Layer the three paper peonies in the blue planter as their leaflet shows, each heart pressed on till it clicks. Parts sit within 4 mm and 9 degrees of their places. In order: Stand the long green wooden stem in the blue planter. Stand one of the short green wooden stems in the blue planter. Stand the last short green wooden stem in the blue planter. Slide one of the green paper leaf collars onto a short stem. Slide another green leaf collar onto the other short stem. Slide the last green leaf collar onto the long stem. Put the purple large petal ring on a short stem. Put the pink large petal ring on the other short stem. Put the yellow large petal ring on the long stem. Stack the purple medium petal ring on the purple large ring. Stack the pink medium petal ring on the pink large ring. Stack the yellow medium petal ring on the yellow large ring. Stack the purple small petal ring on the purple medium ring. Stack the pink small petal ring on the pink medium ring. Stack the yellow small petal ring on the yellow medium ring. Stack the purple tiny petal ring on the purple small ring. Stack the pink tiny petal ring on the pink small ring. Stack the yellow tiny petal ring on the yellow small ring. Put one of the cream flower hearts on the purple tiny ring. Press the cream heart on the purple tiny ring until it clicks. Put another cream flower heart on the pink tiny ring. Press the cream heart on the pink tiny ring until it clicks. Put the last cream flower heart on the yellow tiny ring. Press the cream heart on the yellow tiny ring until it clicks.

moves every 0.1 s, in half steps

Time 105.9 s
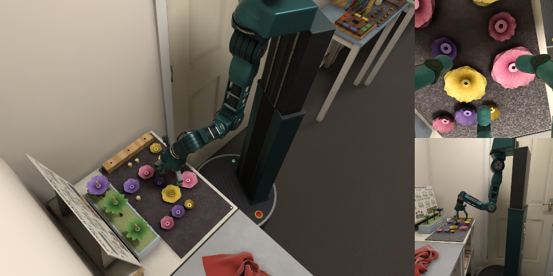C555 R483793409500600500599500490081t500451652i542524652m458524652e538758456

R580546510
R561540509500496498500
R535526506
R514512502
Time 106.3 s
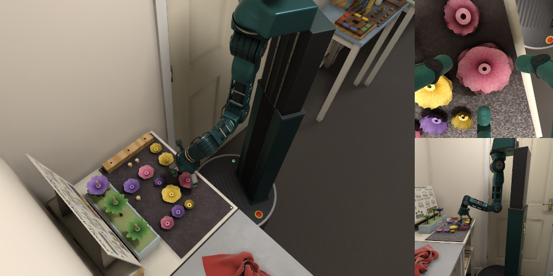C555 R497801411500600500600500492081t500451652i542524652m458524652e545759465

R502504498
R500502500500500500500
R500500500
hold
R500510500
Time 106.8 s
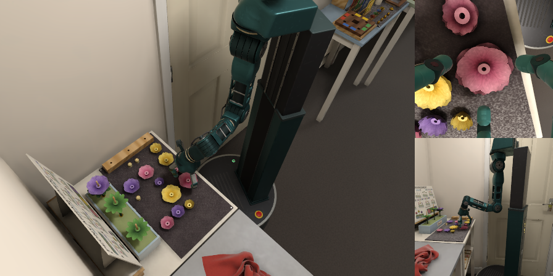C555 R497801411500600500600500492081t500451652i542524652m458524652e545759466

R500526500
R500534500
R500530500
R500520500
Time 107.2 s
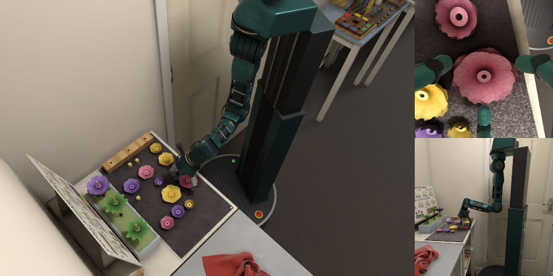C555 R497807411500600500600500492081t500451652i542524652m458524652e546759466

hold
hold
Rt500501500
Rt500505500i496498500m504498500
hold
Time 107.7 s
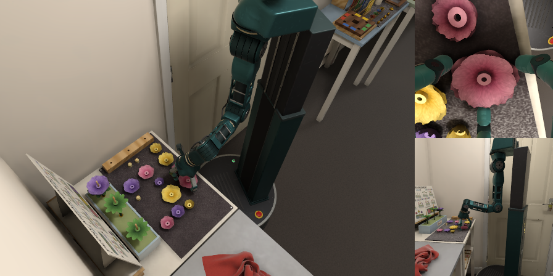C555 R497808411500600500600500492080t500452652i542524652m459524652e546759467

Rt500505500i496498500m504498500
Rt500505500i496498500m504498500
Rt500501500i499500500m501500500
Rt500503499i495497499m505497499
Rt500506498i491495498m509495498
Rt500508498i490494498m510494498
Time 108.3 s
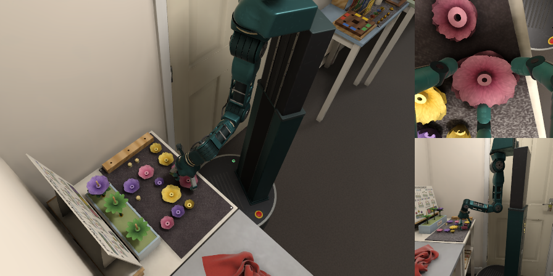C555 R497808411500600500600500492069t500458652i537522652m463522652e546759467

R497486495t500507499
R492464486
R480446464500498500500
R468440442500496500500
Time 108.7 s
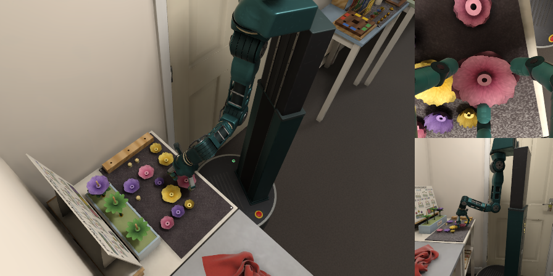C555 R494800406500600500600500493068t500458652i537521652m463521652e544759462

R458438426500494500500
R457436421500494500500
R455434421500494500500
R455436421500494500500
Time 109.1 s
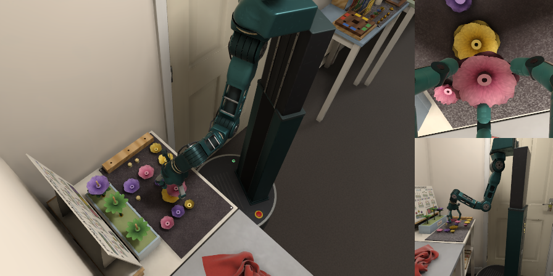C555 R484786389500600500600500498068t500458652i537521652m463521652e533756444

R455436421500494500500
R456436423500494500500
R455438421498494500500
R453438421498494500500
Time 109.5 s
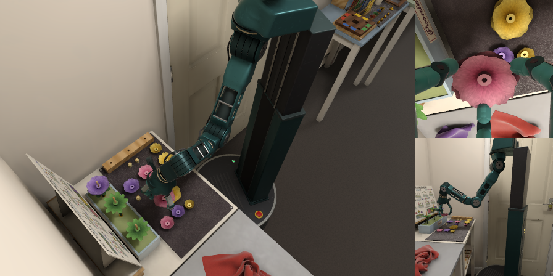C555 R476775375500600500600500502068t500458652i537521652m463521652e523747426

R453440421500494502500
R453442421500494502500
R449446418498494502500
R443452419498494500500
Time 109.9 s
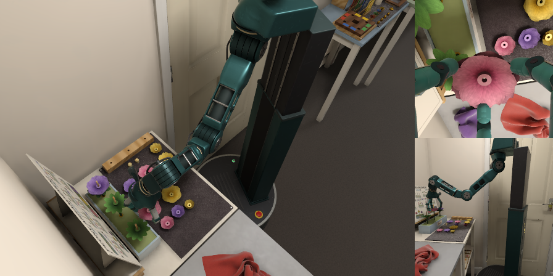C555 R464761355500600500600500507068t500458652i537521652m463521652e513732410

R445474430498494500500
R453500445
R469512468498498502500
R488508488
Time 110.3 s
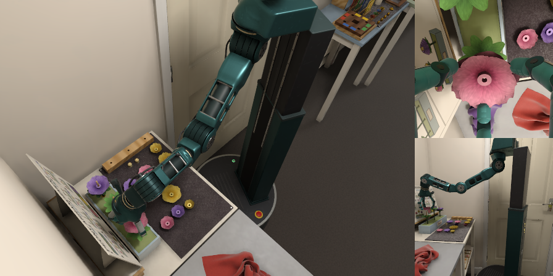C555 R455760346500600500600499509068t500458652i537521652m463521652e506718402

hold
hold
R500502500
R498506500
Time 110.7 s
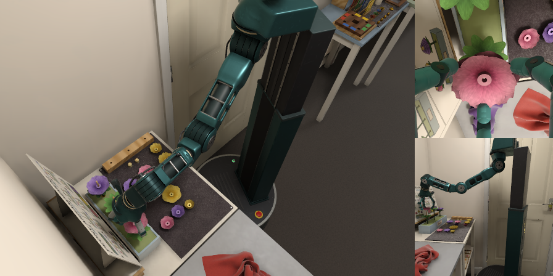C555 R455761345500600499600500509068t500458652i537521652m463521652e507718402

R498510502
R498512502
R500512502
hold
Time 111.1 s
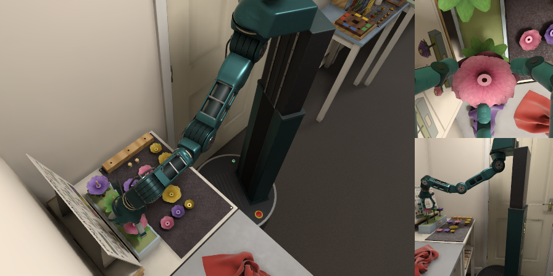C555 R455763346500600500600500509068t500458652i537521652m463521652e507719403

hold
hold
R500514500
R500528500
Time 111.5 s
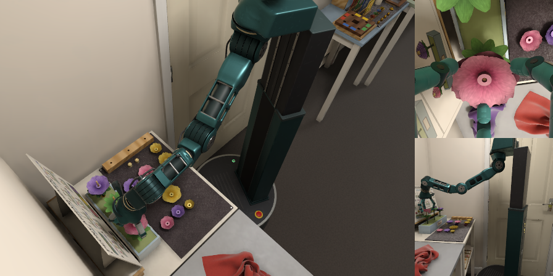C555 R455764346500600499600500509068t500458652i537521652m463521652e507719403

R500538500
R500540500
R500534500
R500524500
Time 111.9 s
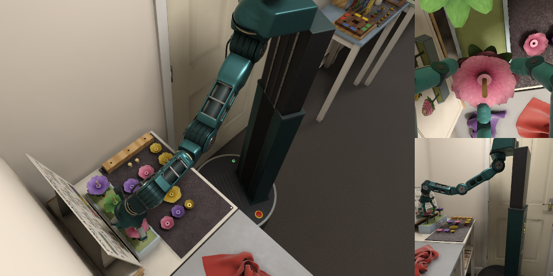C555 R455773346500600500600500509068t500458652i537521652m463521652e507721403

R500512500
hold
Ri491496498m509494498
Ri491496498m509494498
Rt500505499i493497499m507495499
Rt500502500i498499500m502498500
Rt500499500i501500500m499500500
Rt500499500i501501500m499501500
Rt500498500i501501500m498501500
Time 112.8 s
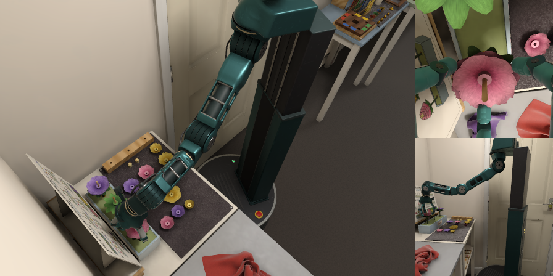C555 R455773346500600499600500509072t500457652i538522652m461522652e507721404

Rt500498500i502501500m498501500
Rt500496500i503502500m497502500
Rm498501500
Rt500497500
